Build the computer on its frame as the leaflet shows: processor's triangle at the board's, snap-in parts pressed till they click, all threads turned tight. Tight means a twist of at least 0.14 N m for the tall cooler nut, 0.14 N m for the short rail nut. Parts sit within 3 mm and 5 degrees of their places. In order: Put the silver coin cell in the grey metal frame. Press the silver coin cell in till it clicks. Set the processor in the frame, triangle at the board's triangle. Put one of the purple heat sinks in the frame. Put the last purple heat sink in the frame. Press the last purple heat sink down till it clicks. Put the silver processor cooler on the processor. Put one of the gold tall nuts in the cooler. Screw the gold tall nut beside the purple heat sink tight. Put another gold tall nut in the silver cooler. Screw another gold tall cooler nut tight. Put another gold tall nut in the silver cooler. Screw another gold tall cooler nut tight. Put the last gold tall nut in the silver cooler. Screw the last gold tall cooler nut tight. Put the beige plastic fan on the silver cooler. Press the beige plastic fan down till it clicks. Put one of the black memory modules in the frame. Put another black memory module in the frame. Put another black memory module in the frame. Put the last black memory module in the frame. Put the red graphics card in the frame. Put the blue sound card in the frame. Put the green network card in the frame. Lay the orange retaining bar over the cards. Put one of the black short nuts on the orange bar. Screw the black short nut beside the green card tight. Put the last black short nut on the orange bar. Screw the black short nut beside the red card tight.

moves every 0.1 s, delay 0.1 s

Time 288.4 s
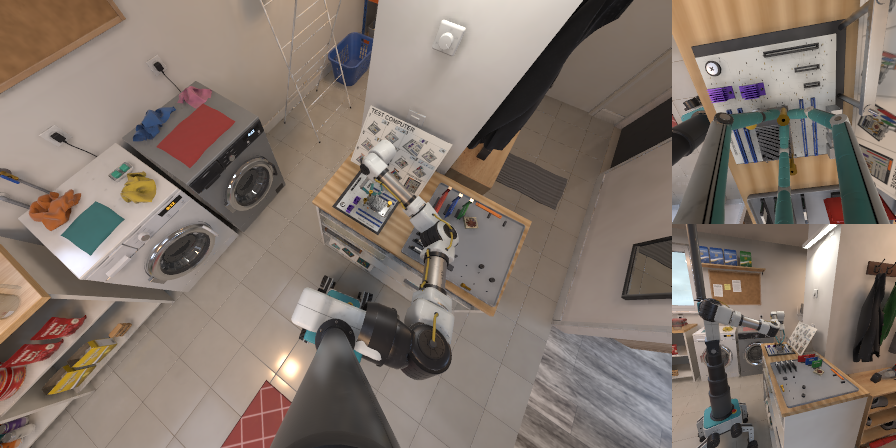C568 R545745390500600500598500518014t500486699i511506699m488507699e589687310

R498499498500491500500t500499500i501501500m498500500
R498499499500454499500t500498500i501501500m498501500
R498499499501437499500t500496500i502502500m497502500e508484503
R499499499500432500500t500495500i506503499m496502500
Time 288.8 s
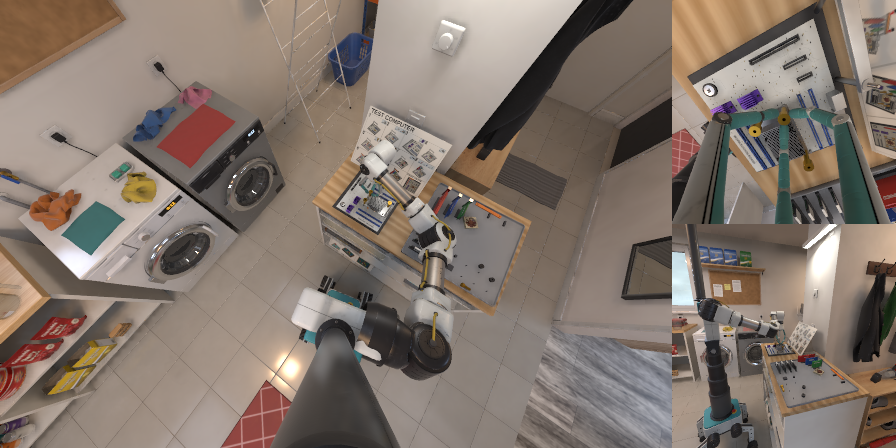C568 R545745390500600500600500508019t500484699i513509700m486508699e589688310

R499499500500431500500
R499499500500431500500i503501500
R498499500501431500500e507486502
R499499499500431500500
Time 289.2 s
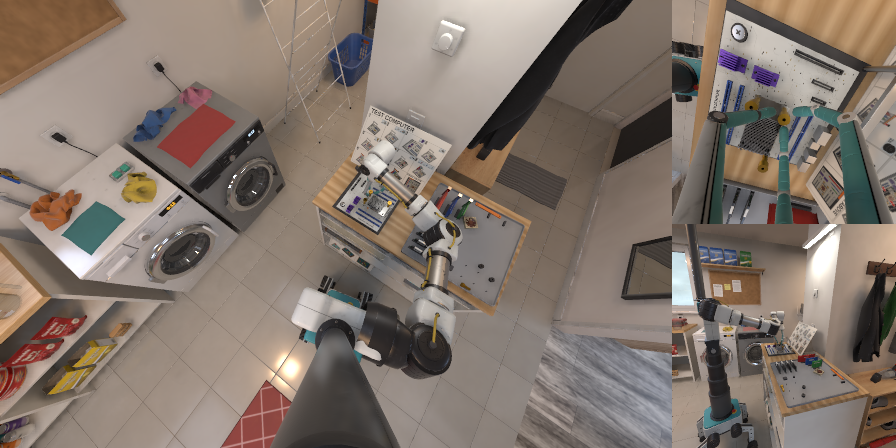C568 R544746391500600500561500579029t500479699i519511699m482510699e591683311

R499498499500431500500
R499499499500431499500
R498499499500431500500
R499499499500432500500e503488502
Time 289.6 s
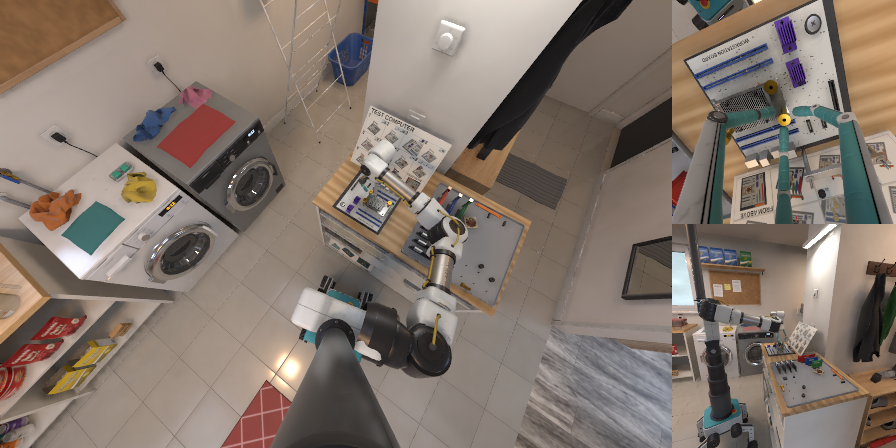C568 R544745390500600500482500598029t500479699i518511699m482510699e593678312

R499498500500432500500
R499498500501431500500
R498499499501431499500
R499499499501431499500e503489501
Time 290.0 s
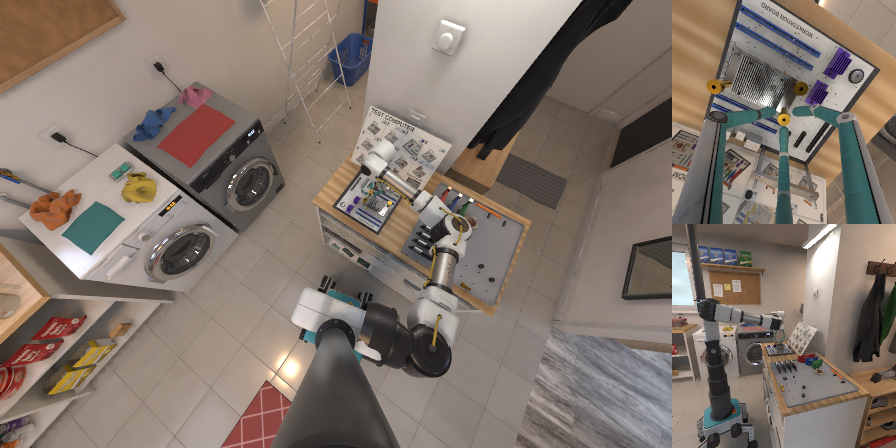C568 R544745390499600500415499553029t500479699i518511699m482510699e594674312

R499499499500431499500
R499499499500431500500
R498499499500431500500
R499499500500432500500
